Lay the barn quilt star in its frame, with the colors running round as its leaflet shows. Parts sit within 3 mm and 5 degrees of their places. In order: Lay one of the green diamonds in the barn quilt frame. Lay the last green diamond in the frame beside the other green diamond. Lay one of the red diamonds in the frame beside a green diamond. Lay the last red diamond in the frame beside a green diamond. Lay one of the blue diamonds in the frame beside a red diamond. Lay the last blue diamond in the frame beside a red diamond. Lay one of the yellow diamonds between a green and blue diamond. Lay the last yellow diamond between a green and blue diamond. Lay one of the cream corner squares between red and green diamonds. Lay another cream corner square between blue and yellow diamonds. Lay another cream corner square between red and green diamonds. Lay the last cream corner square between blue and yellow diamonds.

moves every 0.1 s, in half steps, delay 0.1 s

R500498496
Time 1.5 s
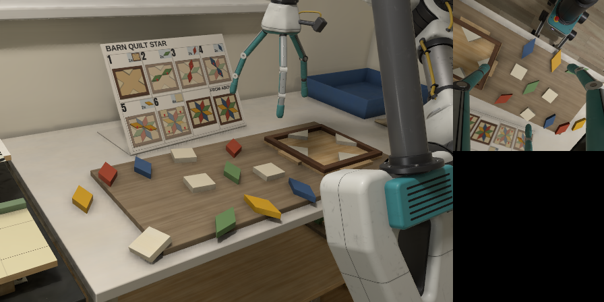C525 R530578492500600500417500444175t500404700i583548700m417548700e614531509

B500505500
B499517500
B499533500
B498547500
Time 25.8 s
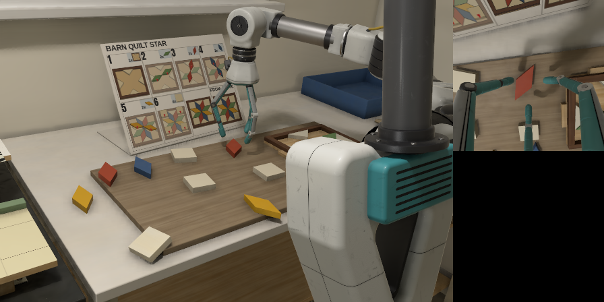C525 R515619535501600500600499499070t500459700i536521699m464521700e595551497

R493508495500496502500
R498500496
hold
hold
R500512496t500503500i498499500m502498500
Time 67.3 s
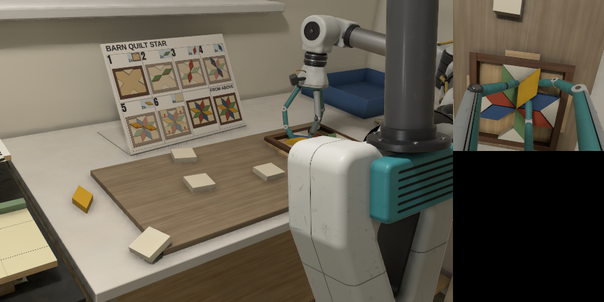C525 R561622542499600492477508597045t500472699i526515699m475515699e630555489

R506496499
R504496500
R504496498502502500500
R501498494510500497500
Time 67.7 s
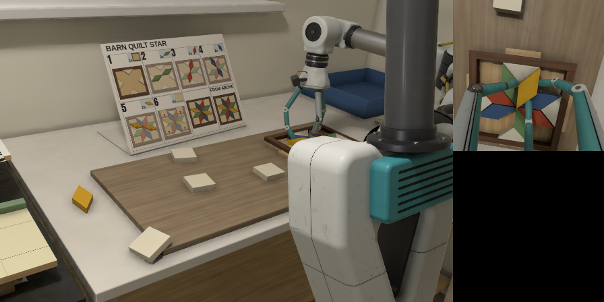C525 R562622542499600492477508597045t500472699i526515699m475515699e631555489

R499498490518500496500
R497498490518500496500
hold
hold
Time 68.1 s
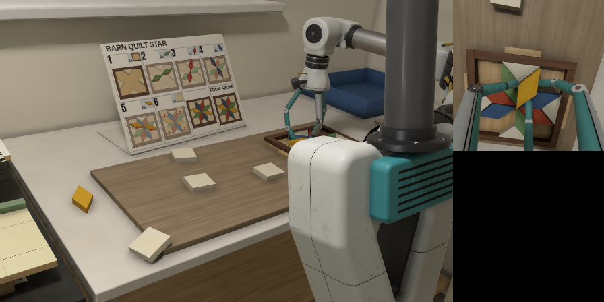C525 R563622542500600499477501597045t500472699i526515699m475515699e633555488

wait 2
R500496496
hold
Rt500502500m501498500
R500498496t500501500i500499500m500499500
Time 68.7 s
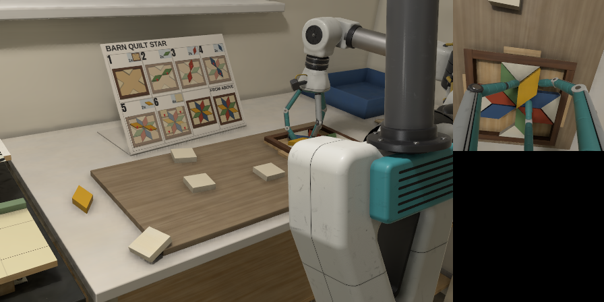C525 R563622542501600501478500597045t500472699i526515699m475515699e634555487

Rt500499500i501500500m499500500
Rt500499500i501501500m499501500
R500498498t500498500i502501500m498501500
Rt500498500i503502500m498501500
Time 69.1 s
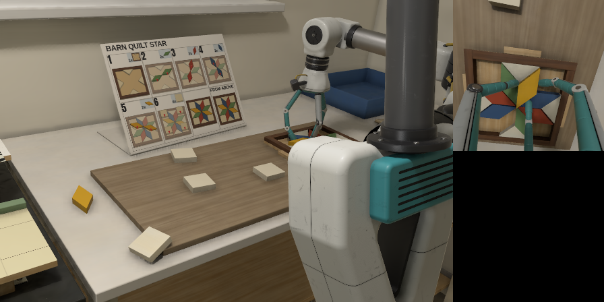C525 R563622542501600501478500597048t500470700i526515699m474516699e634555487

R500496498t500494500i505503500m495503500
R495484494t500490500i508505500m491505500
R489472491500504500500m493504500
R470462479500512500500m496502500
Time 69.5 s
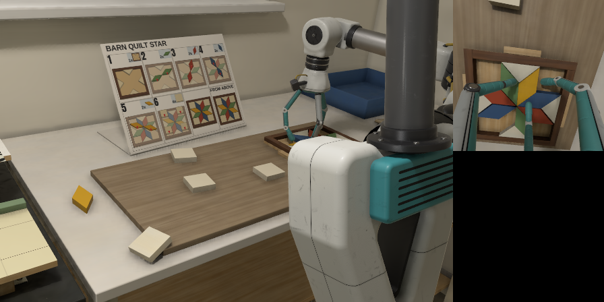C525 R563622542501600500478500597057t500465700i531518699m470518699e634555487

R449460467500520500500
R421466451500526500500e458482518
R402476439500530500500e448482521
R387486430500532500500e436482524
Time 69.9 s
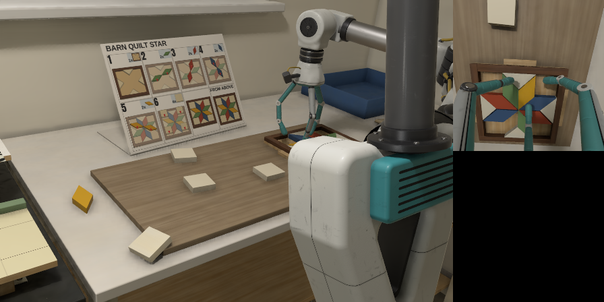C525 R556617538500600500486500599069t500459700i536521699m465521699e630553489

R378492425500534500500
R376494423500534500500
R374496422500534500500
R374498422500534500500
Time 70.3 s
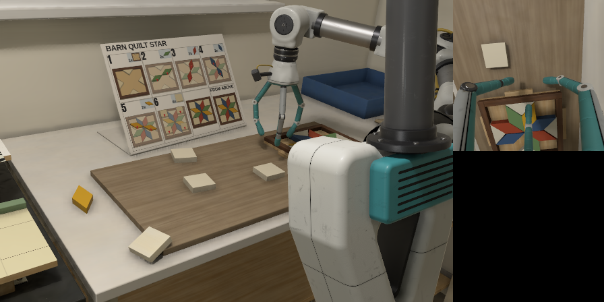C525 R538615527501600500504500600069t500459700i536521699m464521699e619550493

R374498422500534502500e407490519
R376498421500534502500e403488515
R376498423500534502500e399490512
R376498423500534502500e392488506
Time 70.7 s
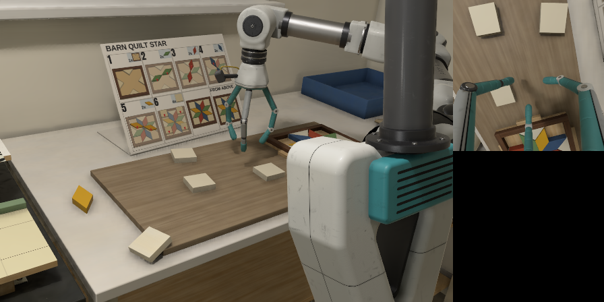C525 R518615515501600500523499597069t500459700i536521699m464521699e604547496

R374498424500536502500e390492503
R374496422500536502500
R376498421500534500500
R374498422500534500500
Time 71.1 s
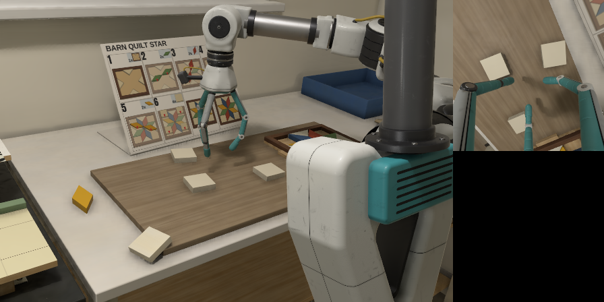C525 R498615503501600500542500591069t500459700i536521699m464521699e586545496

R376498421500534502500
R376498421500534502500
R376498423502534502500
R374498424502534502500e375496456
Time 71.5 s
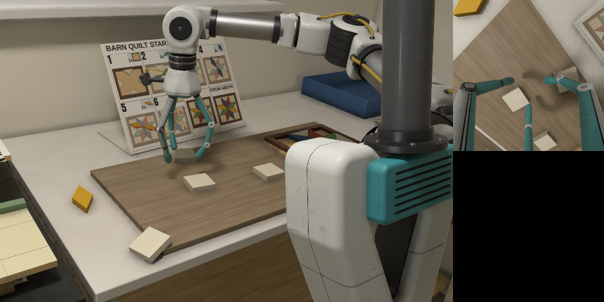C525 R478615491501600500558500581069t500459700i536521699m464521699e566545493

R374496422502534502500e376496448
R374496422500534502500e376498440
R376498421500534502500
R378506425500534502500
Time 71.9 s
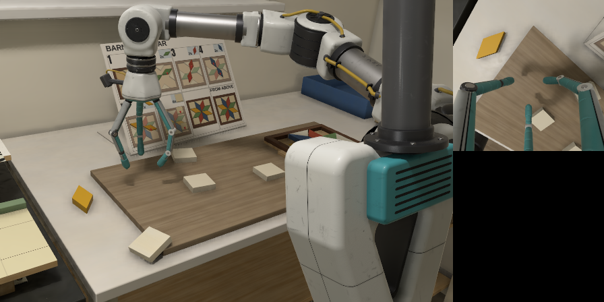C525 R458615479501600500572499569069t500459700i536521699m464521699e546544485

R385514429500534502500
R399526435502534502500
R416538446502534502500
R442542461502528502500
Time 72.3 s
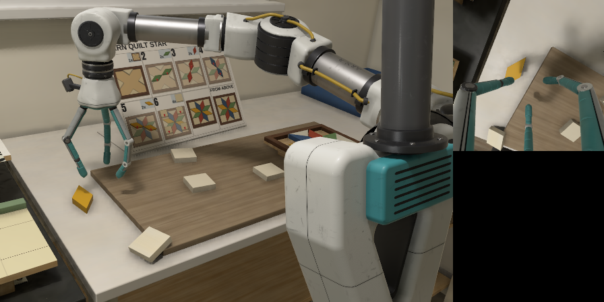C525 R439617467501600499584500554069t500459700i536521699m464521699e528546473

R466540477500520502500
R485528489
hold
hold
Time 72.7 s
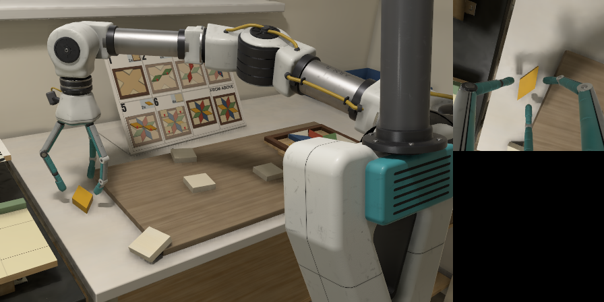C525 R432624463500600500591500542069t500459700i536521699m464521699e521550467

hold
hold
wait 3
R502498496
hold
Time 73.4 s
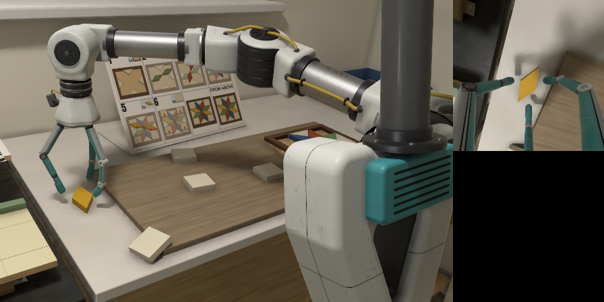C525 R431624463500600500591500542069t500459700i536521699m464521699e521550467

hold
hold
R500516500t500503500i498499500m502498500
R500534500502502500500t500505500i496497500m504497500
R500538500t500505500
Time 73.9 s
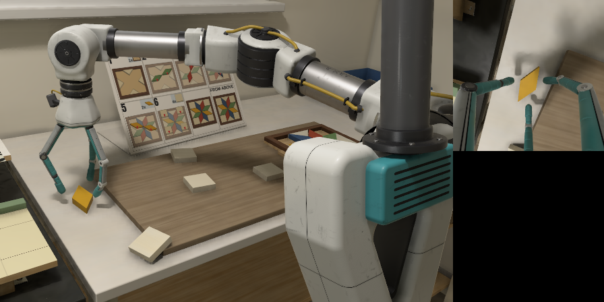C525 R431625462500600500591500542068t500460700i535521699m465521699e521550468

R500530498t500505500i496497500m504498500
Rt500505500i496498500m504498500
Rt500506500i496498500m504498500
Rt500506500i495498500m504498500
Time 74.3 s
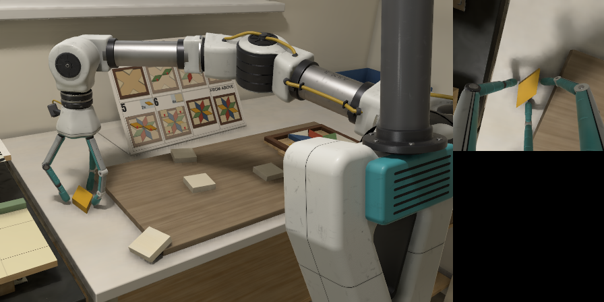C525 R431630463500600500591500541055t500467700i530517700m470517699e521553468

Rt500506500i496498500m504497500
Rt500506500i496498500m504497500
Rt500502499i498498499m502499499
Rt500503499i496497499m504498499
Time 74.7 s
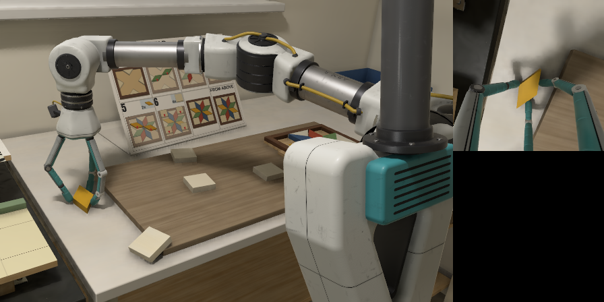C525 R431630463500600500591500541046t500473700i526516700m473516700e521553468

hold
R504486500i497498499m503497499
R506462501500502500500
R521440508500508500500
R540428518500516500500
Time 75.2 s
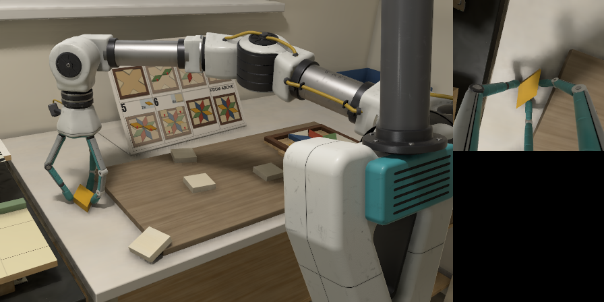C525 R432629463500600500591500541045t500472700i526515699m474515699e521552468

R567434532500526500500
R593448547502532500500
R614468555502536500500
R625482562502538500500
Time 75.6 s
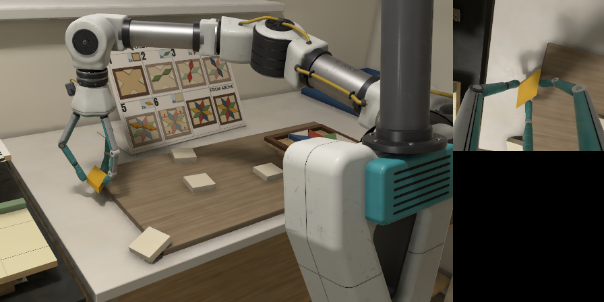C525 R440619468500600501595500530045t500472700i525515699m474515699e530546475

R631492564500540498500
R633496566500540498500e626488560
R633496566500540498500e623486550
R633498566502538498500i498497500m502498500e629492544
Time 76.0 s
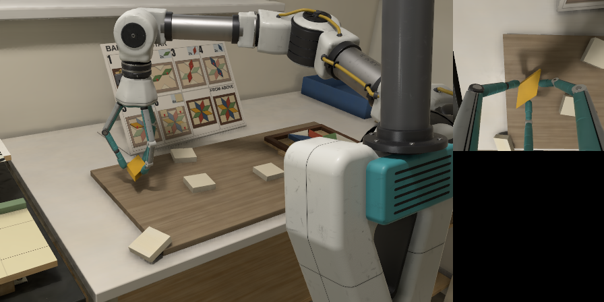C525 R460617478499600502600500509045t500472700i525515699m474515699e550543487

R631498564502538498500e626498536
R631498564502538500500e627502530
R631498564500540500500e625502522
R631498566500540500500
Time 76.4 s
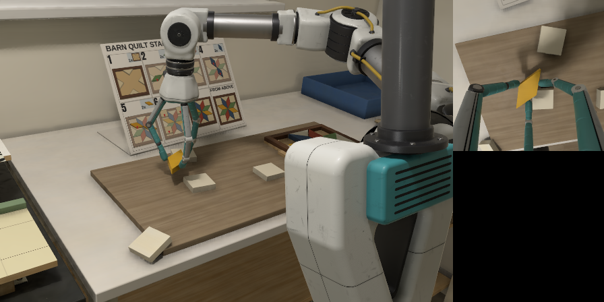C525 R481617490500600503599501488046t500472700i526515700m474516700e571541493

R631498566500538500500
R631498566502538498500
R631498566502538498500
R631498564502538498500
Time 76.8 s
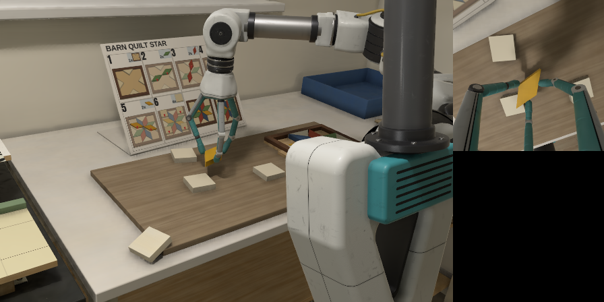C525 R502617501500600503594501467046t500472700i526515700m474516700e592542496

R633498564502540500500e619514485
R633496564502540500500e617514479
R631496566502540500500e612512473
R631496566502538500500m501497499
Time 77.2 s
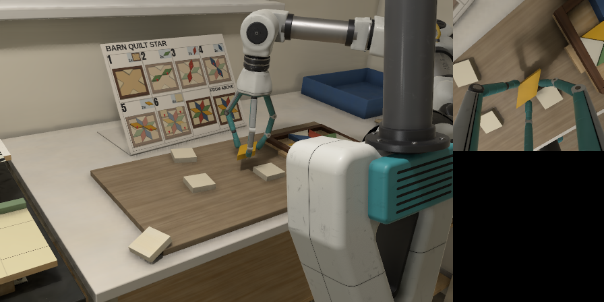C525 R524617512500600504585502447046t500472700i526515700m474516700e611544494

R631498566502538500500
R631498566502538500500
R631498566502538500500
R631498566502538502500
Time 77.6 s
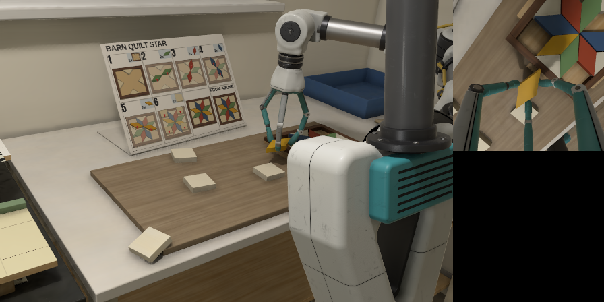C525 R545617523501600505572503430046t500472700i526515700m474515699e628546489

R631496564502540502500
R633496564502540502500
R629498564502540500500e557516466
R627502562504538500500e551514467
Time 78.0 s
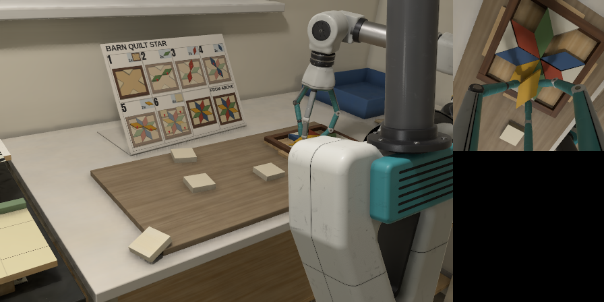C525 R565617534500600505555504417046t500472700i526515700m474515699e641551483

R616506557504538500500
R599510547504538500500
R574512535502534500500
R548514521502528500500
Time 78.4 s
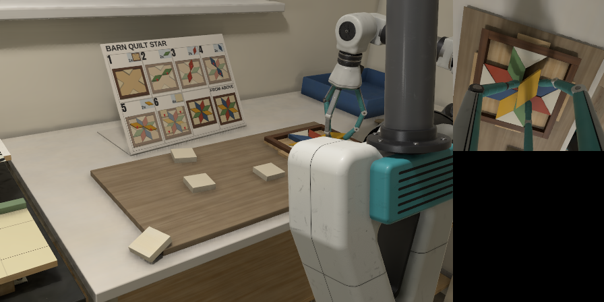C525 R585618545501600506536506407046t500472700i526515700m474515699e649553478

R525510512502518500500
hold
hold
hold
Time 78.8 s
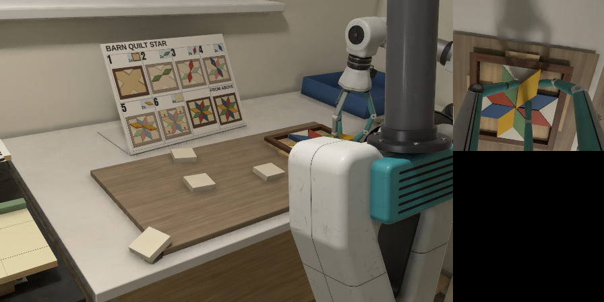C525 R591620548501600507524506403046t500472700i526515700m474515699e650554477

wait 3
R498496496
hold
hold
R496496496
R496496496500498498500
R496502496
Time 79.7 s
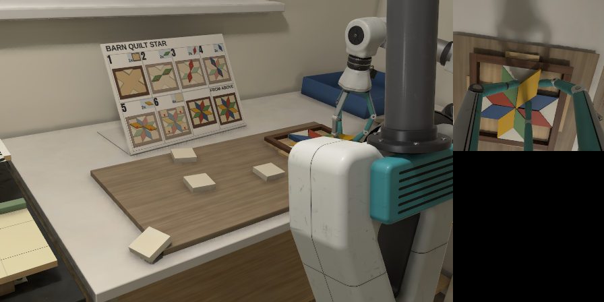C525 R591620548502600507524506403046t500472700i526515700m474515699e650554477

R498506496
R496508496
R493504495
R489500493
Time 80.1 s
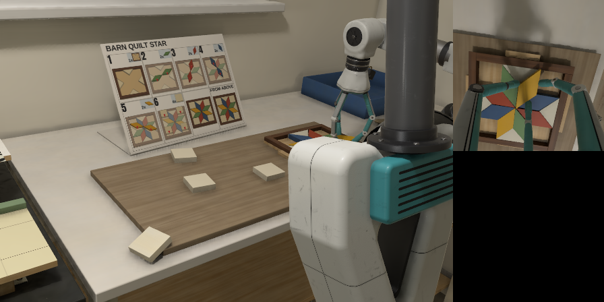C525 R590621548502600507525506403046t500472700i526515700m474515699e650554477

R489496493
R491496493
hold
R498498498492500503500
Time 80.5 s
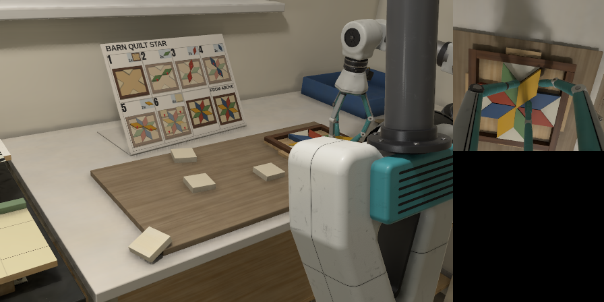C525 R589622547502600507525506403046t500472700i526515700m474515699e649554477

R500498502486500505500
R500498504486500505500
hold
hold
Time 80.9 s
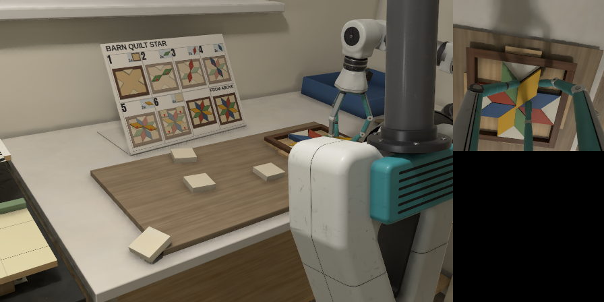C525 R589622547500600502525501403046t500472700i526515700m474515699e648554479

hold
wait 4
R502498496t500504499m502498500
hold
hold
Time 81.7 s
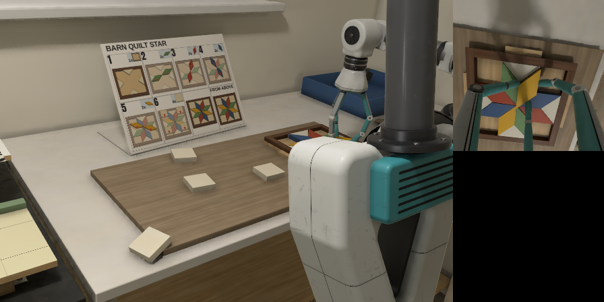C525 R589622547500600500524500403046t500472700i526515700m473515699e647554479

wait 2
Rt500502500i499498500m501499500
R500498498t500500501i500500501m500499500
Rt500499500i501500500m499500500
Rt500499500i501501500m498501500
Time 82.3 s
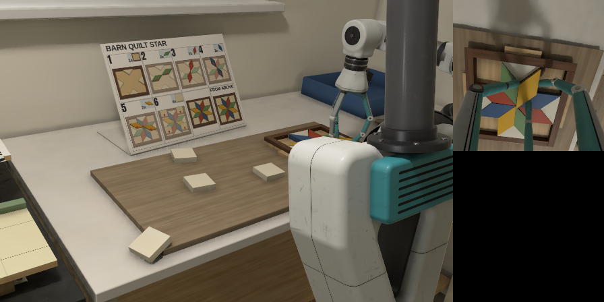C525 R589622547500600500524500403047t500472700i526515700m473516700e647554479

Rt500498499i502501499m497501500
R498494496t500497500i503502500m497502500
R495484494t500491500i507504500m493504500
R489470489500498500500t500486500i511506500m489506500
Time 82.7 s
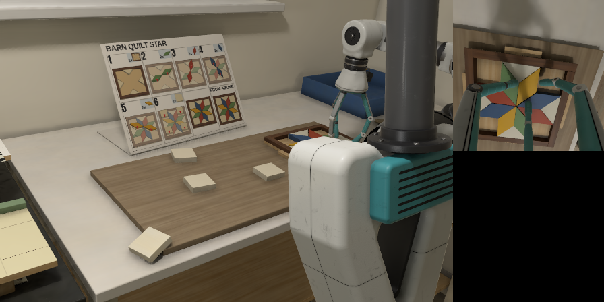C525 R589622547500600500524500403052t500469700i528517700m471517700e647554479

R474462476500494500500t500484500i513507500m487508500
R454460460500490500500m492505500
R430468440500486500500m497502500
R413476426500486498500e481484512
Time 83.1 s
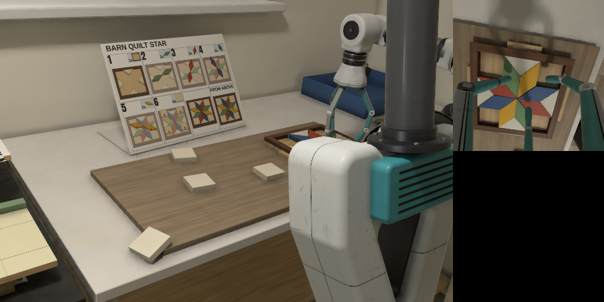C525 R586618545500600500527500404085t500451700i542524700m457525700e647553479

R399486415500484500500e473484517
R393490410500484500500e470486519
R391494406498484500500e464486522
R391496406498484500500e458484524
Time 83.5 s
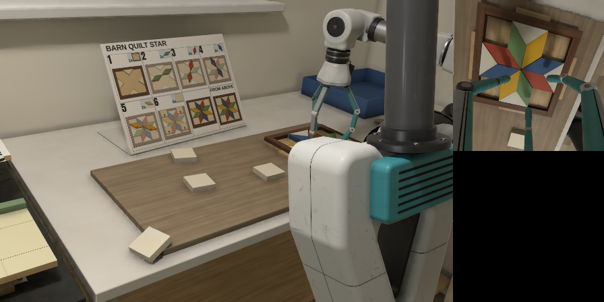C525 R571615533500600501535500406086t500451700i543525700m457525700e644551481

R389498406498484500500
R391498406500484502500
R391504408500482502500
R397508411500482502500
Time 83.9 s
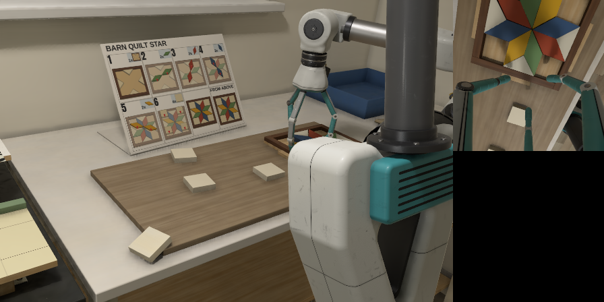C525 R554615518501600500543500410086t500451700i543525700m457525700e636548485

R410518422498484500500e442490526
R426524437498484500500
R449528455498486500500
R469526471
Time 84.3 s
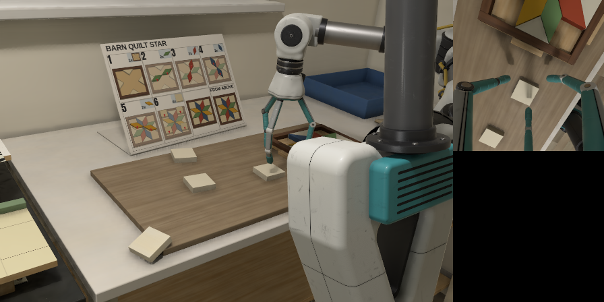C525 R539618505501600500551500414086t500451700i543525700m457525700e626545489

R486520483
R493510493500498502500
R498502496
hold
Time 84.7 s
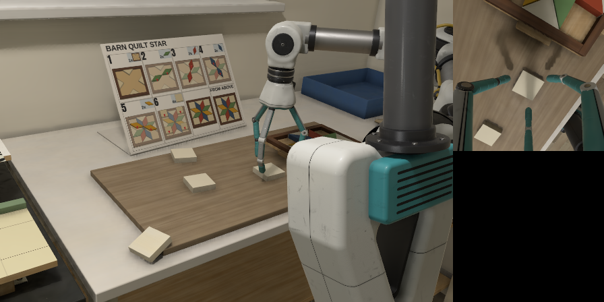C525 R535621502500600500555500416086t500451700i543525700m457525700e623546491

hold
R500512498t500503500i498499500m502499500
R500524498t500505500i496498500m504497500
R502528498
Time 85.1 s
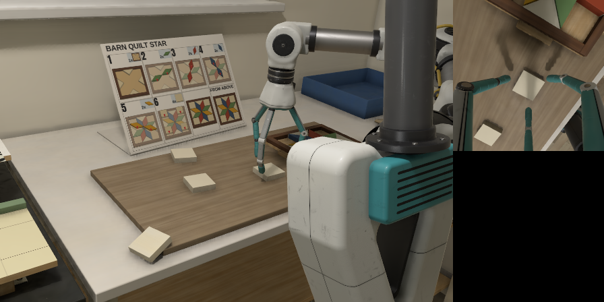C525 R534622502500600500555500416085t500451700i543525700m457525700e623546491

R500522498t500505500i496497500m504497500
R500512498t500505500i496497500m505498500
Rt500505500i496497500m505498500
Rt500506500i495498500m505498500
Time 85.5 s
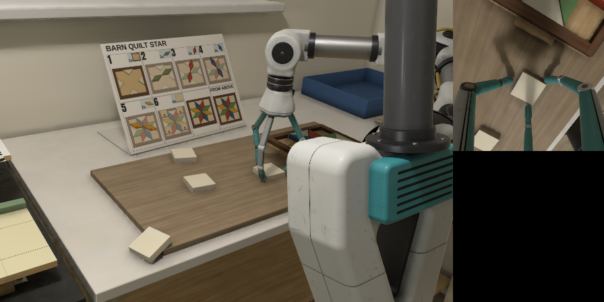C525 R535626502500600500555500416072t500458700i537521700m463521700e623548491

Rt500506500i495498500m504497500
Rt500506500i495497500m505497500
Rt500506500i500500499m500500499
Rt500503499i496498499m504498499
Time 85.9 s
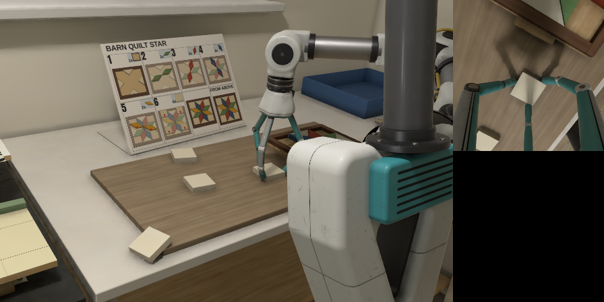C525 R535626502500600500555500416062t500465700i534519700m466519700e623548491

Rt500503499i494497499m505497499
Rt500501499m506497499
Ri495499499m505499499
R500488500
R502472502
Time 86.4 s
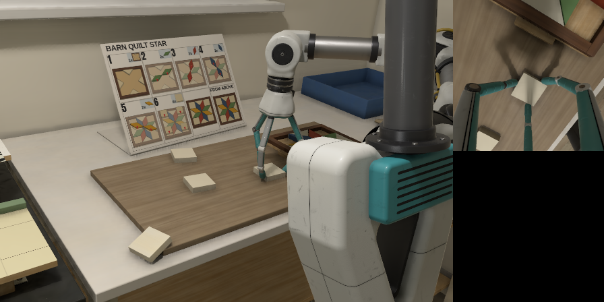C525 R535626502500600500555500416060t500467699i533518700m467518699e623548491

R511456515502498500500m505499500
R525446532
R542450556t500501500
R556462579502498500500e535496485
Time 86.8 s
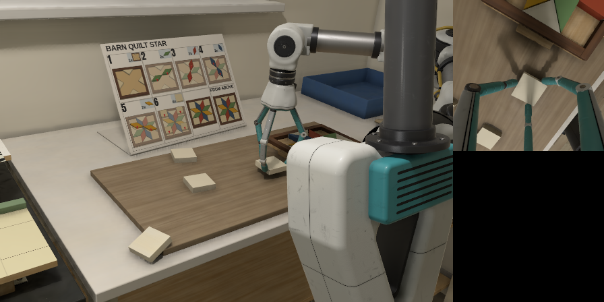C525 R536621504500600501555501417060t500468699i533519699m467519700e624547490

R567474596m505499499
R575486607504498498500
R579492611
R579496613504498498500
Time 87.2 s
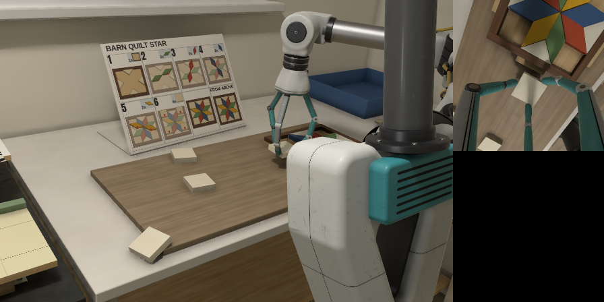C525 R546617519500600501556501417060t500467699i533519699m467519700e630547488

R579496613504498500500
R579498613
R579498613504498500500e502506500
R579498613e490500505
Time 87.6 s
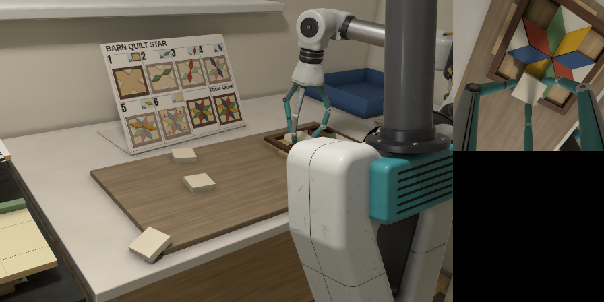C525 R557616535500600502557502418060t500467699i533519699m467519699e633549487

R577496611506498497500
R577498609
R570502598506498497500
R560508585
